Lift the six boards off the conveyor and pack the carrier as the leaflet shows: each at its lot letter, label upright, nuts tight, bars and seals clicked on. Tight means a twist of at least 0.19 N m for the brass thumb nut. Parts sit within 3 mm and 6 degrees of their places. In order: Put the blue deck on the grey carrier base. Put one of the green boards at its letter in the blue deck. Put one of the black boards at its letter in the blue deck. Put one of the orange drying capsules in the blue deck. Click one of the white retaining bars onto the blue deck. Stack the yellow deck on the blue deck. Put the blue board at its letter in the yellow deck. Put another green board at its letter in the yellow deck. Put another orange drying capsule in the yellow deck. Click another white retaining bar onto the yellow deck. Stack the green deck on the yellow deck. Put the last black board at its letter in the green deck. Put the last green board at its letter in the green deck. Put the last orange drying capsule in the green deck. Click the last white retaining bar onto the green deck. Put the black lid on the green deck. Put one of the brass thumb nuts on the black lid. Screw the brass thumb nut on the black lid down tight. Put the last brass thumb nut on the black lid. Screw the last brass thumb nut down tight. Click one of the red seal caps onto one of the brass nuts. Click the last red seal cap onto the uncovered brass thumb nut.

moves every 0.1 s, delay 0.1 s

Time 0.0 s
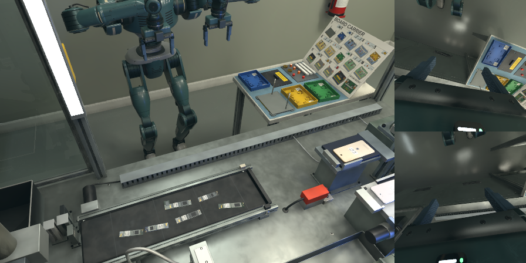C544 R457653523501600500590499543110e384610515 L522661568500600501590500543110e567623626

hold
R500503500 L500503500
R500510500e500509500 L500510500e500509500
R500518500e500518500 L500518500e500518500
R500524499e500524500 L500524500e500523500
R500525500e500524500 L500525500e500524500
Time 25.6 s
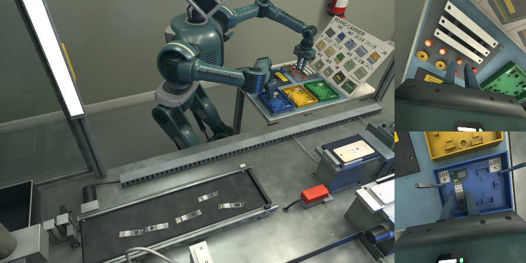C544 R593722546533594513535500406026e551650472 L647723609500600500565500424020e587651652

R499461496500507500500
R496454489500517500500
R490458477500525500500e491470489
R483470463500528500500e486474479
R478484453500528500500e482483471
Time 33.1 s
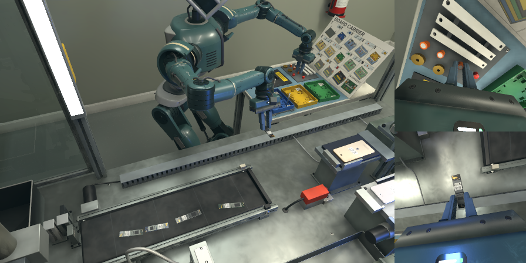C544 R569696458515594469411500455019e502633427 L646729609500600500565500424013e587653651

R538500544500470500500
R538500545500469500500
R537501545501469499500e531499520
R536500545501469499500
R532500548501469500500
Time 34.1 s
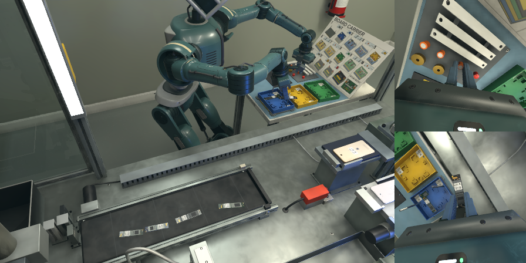C544 R599696511535594501504500400019e535635449 L646729609500600500565500424013e587653651

R499514551500476500500
R499528541500484500500
R499540524501492500500
R500543508501497500500
R499539500
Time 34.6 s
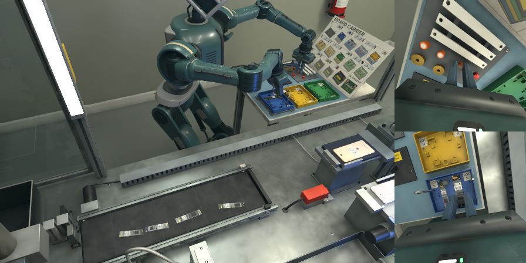C544 R599706531532594512534500406019e545641461 L646729609500600500565500424013e587653651

R500528499
R500517500
R500509500
hold
hold
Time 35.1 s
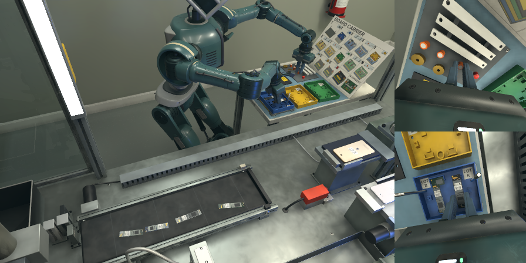C544 R599720532532594513535501406019e546649461 L646729609500600500565500424013e587653651

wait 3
R500505499
R499510499
R499512499
R500509500
R500506500
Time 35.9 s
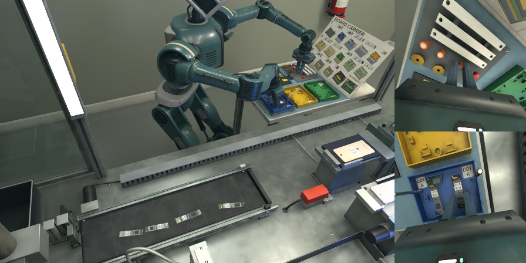C544 R598723531532594512535501406019e546651461 L646729609500600500565500424013e587653651

R500504500
R500503500
R500502500500500500500
hold
hold
R500500500500500500510 L500494500
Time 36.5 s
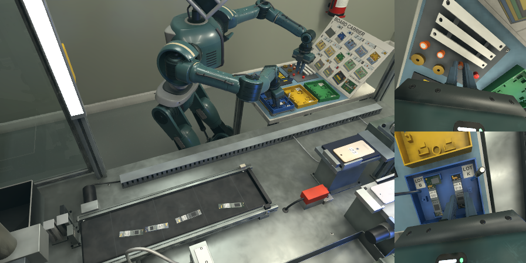C544 R599725531532594513535500406019e546652462 L646729609500600500565500424013e587653651

R500499500500500500507 L499487499
R500494500 L495477495
R500486500 L490471489500501500500
R500474500e499483499 L482470478500503500500
R499463499e497475497 L476472468500505500500
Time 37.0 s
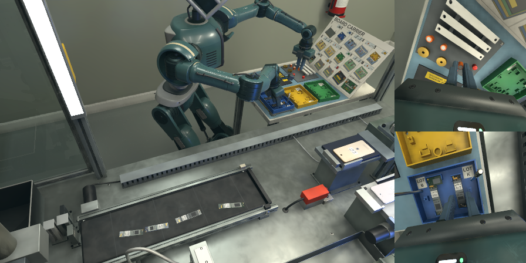C544 R599722531532594513535501406026e546650461 L644720607500600500564500423013e586651653

R496456493 L471477463500506501500e503492496
R492456484500501500500 L469481461500506501500e505490493
R485465471 L468482459500506500500
R477478460 L468483459500506500500
R473489453500501501500 L468482459500506501500
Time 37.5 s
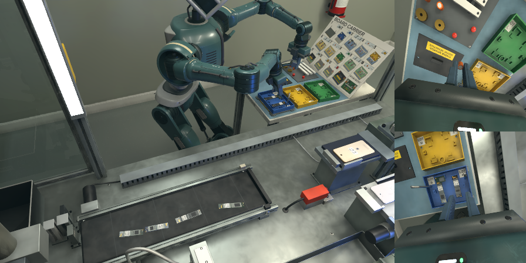C544 R595702525533594512534500406026e540638454 L629708588501600500556500417013e588646650

R472498452 L468484459500506501500
R472501450500501500500 L468487458500506501500
R472501450500501500500 L468490458500506500500e515491473
R472501450500502501500 L466493457500506500500e516490467
R472501451 L466496457500506500500e515490465
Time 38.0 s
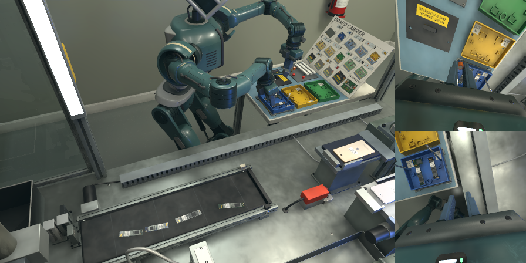C544 R580699499533593512533500405026e517638433 L612700566500600500547500412013e595642639

R473500451 L467499458500506501500
R472500450499501500500e441507482 L467502457500506501500
R472500451e442506488 L469512460500505500500
R472500451500502501503 L473523465500505500500
R472501452 L482534476
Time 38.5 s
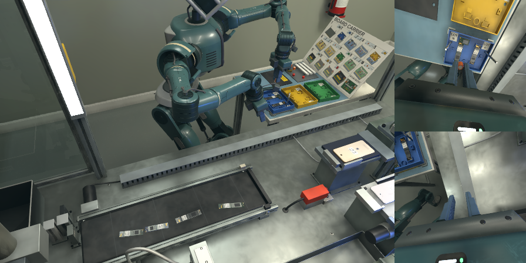C544 R565699473534594511531500405026e486641422 L594701544501600501537501407013e602639618

R473501452 L491539487
R471501453499501500500 L497534495
R468501452 L499527499
R467502455500501500500 L500515500
R465504457500502501500 L500508500
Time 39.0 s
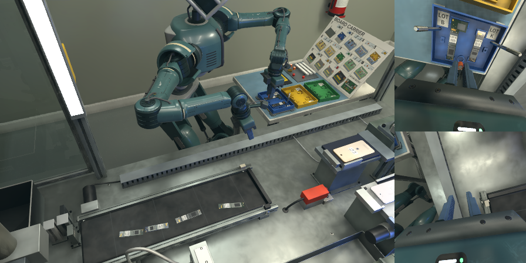C544 R549699448534594510529500404029e457649424 L589718537500600501535501406013e604648608

R462505459
R459505460500501500503
R460505461500501500500e466512520
R460505462e471513519
R460505461500501500500e476511518
